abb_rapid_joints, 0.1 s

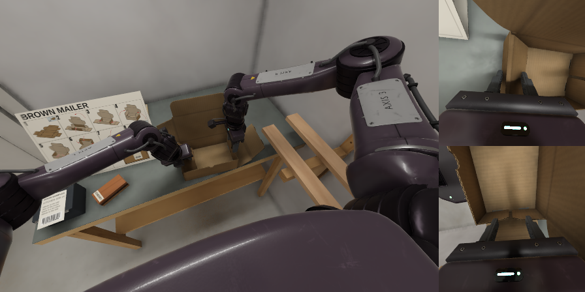R joints 98 39 -122 90 -62 5 56, 508 -227 83, 1 0 -100, 100 -7 1, 59. L joints 70 22 -92 87 -58 -27 143, 519 -10 55, 30 -22 -93, -7 -98 21, 40. Torso joints 750. Base. Head -20 54. Camera 119 -23 671, 55 -20 -81, -34 -94 0
T_ROB_R: MoveAbsJ [97.9,38.8,-122.1,90.4,-62.5,5.3,55.5], vmax, fine, tool0;
T_ROB_R: g_MoveTo 59.3;
T_ROB_L: MoveAbsJ [69.6,22.1,-91.5,87.3,-57.9,-27.2,143.2], vmax, fine, tool0;
T_ROB_L: g_MoveTo 40.0;
Set_torso [750.2];
Set_base [0.0,0.0,0.0];
Set_head [-20.1,54.3];

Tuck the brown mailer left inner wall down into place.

T_ROB_R: MoveAbsJ [96.8,38.2,-122.5,89.1,-61.9,5.7,55.0], vmax, fine, tool0;
T_ROB_R: g_MoveTo 60.4;
T_ROB_L: MoveAbsJ [69.6,15.5,-95.3,83.6,-61.3,-36.4,146.1], vmax, fine, tool0;
T_ROB_L: g_MoveTo 34.0;
Set_torso [749.1];
Set_base [0.1,-0.2,0.0];
